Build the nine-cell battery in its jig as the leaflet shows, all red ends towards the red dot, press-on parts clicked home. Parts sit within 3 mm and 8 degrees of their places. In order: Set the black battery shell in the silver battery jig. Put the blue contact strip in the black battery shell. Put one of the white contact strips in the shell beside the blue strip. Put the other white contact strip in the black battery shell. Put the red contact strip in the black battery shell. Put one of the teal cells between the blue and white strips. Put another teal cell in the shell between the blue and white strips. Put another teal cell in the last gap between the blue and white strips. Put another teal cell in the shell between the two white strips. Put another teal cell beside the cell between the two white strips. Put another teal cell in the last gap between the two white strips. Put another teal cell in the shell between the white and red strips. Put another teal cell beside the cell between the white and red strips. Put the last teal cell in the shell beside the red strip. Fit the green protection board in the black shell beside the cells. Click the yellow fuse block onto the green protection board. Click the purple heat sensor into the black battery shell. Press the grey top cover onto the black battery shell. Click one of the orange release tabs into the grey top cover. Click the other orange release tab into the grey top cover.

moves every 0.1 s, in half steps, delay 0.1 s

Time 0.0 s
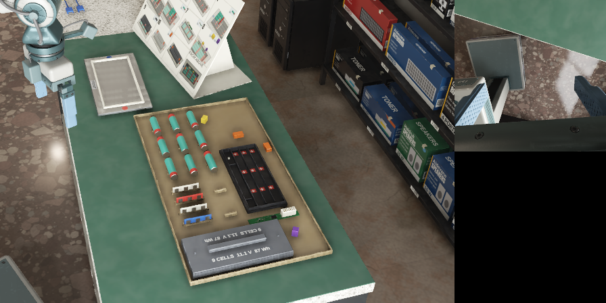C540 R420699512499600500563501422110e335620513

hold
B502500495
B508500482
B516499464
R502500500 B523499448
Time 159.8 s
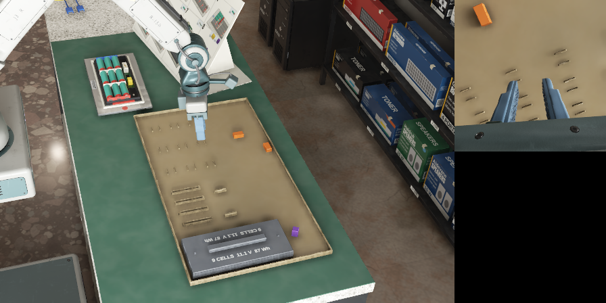C540 R493759568510599497500497400030e424640561

R569500412499510496500
R569500414501510496500
R569500412501510496500
R567500412501510494500
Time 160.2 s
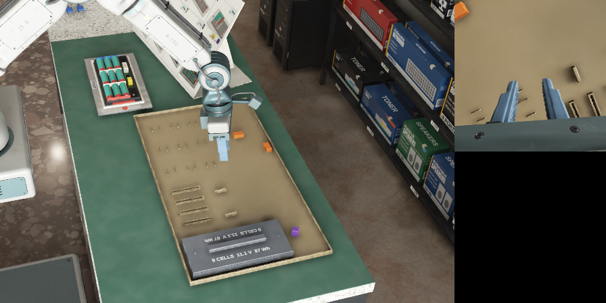C540 R509759547513599496492498400030e433648550

R569500414499512494500
R569500414499512494500
R569500412501510494500
R566500410501510496500
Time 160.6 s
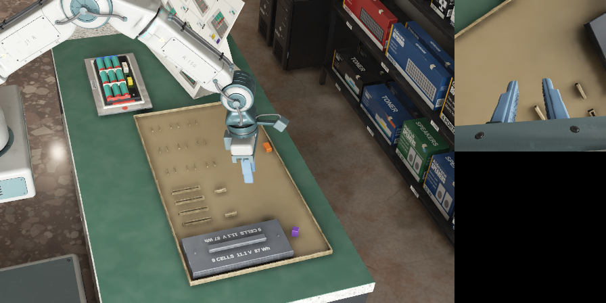C540 R522759531516599495484498401030e438655543

R567500412501510496500
R569502414501510494500
R565504416501510494500
R550510433499508496500
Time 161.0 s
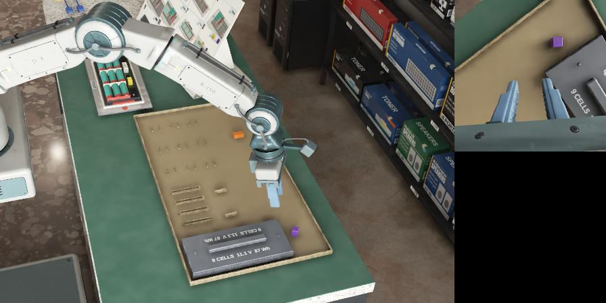C540 R538760510519598495476500403030e447674531

R536514454499506496500
R518510478
R506504491
hold
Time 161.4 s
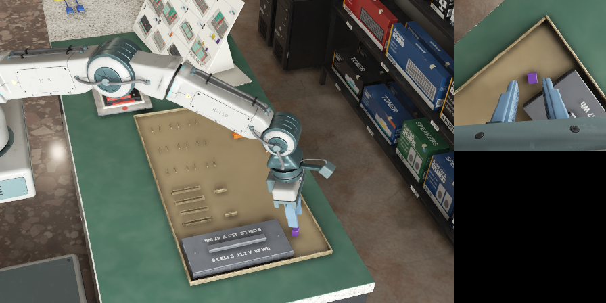C540 R545762501521598494473500404030e450683527

hold
hold
hold
R506494497500494500496
R511490494500490500500
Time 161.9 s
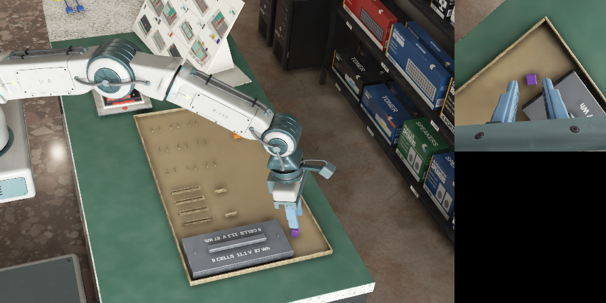C540 R545762501521598494473500404030e450684527

R515498491500486500500
R515508491500486500500
R511510492500490500500
hold
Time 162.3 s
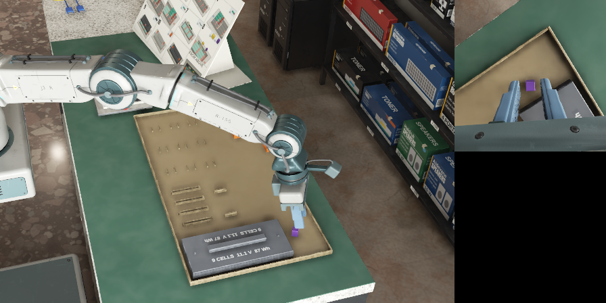C540 R547762500521598496482500402026e451689525

R500500500
hold
R500498502500502500500
R500492500500508500500
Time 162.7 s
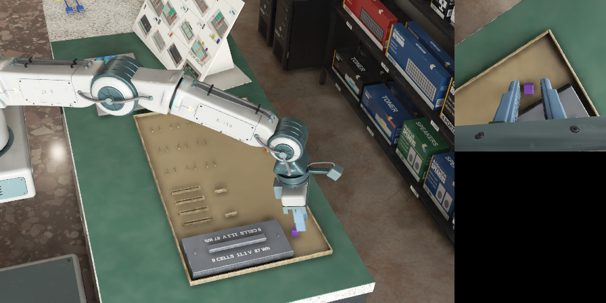C540 R548762499521598496483500401026e452691524

R498488502500516500500
R499494504500530500500
R499502504500540500500
R499508504500538500500
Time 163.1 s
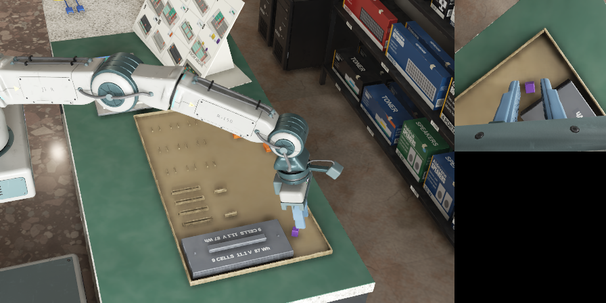C540 R548761500521598493467500405026e452690527

R498510502500528500500
R498506500500514500500
hold
hold
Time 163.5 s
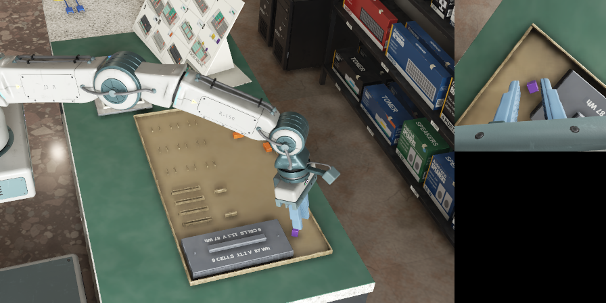C540 R548762500519598489452500412026e452690529

hold
R500494500500490500500
R502488500500478500500
R502490498500460500500
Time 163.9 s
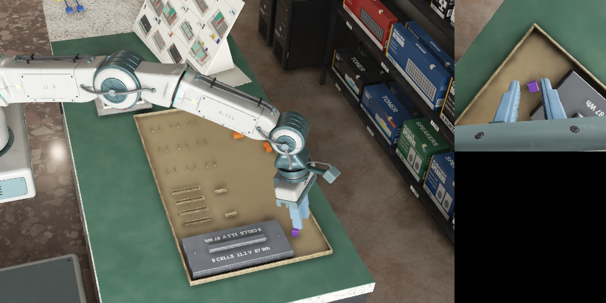C540 R548761500520598491459500409026e452690528

R503500495500446500500
R503508495500450500500
R502510498500464500500
R500506500500482500500
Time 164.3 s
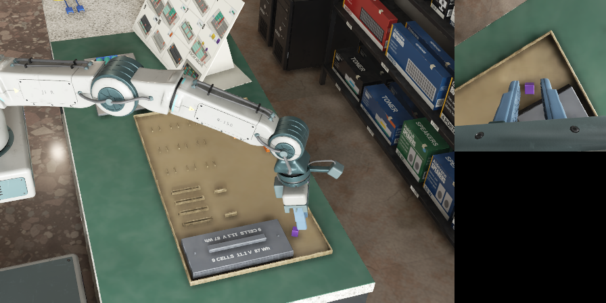C540 R548762499521598498489500401026e452691524

hold
hold
hold
R494502503500508500500
R489504504500518500500
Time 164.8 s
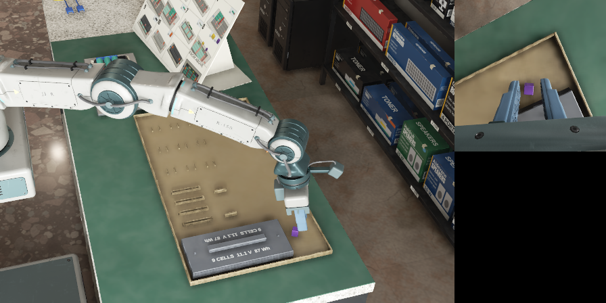C540 R548762500522598499494500400026e452692523

R485514507500524500500
R485524507500526500500
R489528504500518500500
R494524501500508500500
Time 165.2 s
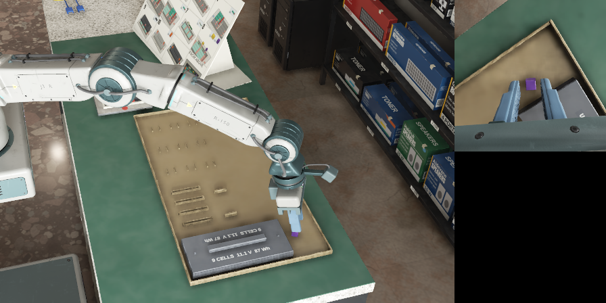C540 R545765501521598495478500402026e451686526

R498516500
hold
hold
hold
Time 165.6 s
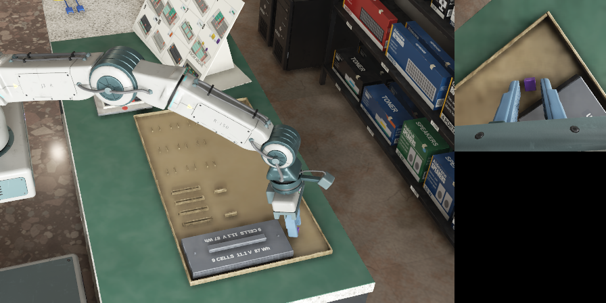C540 R545769501521598495475500403026e451687526

R500500500500500500474
hold
hold
hold
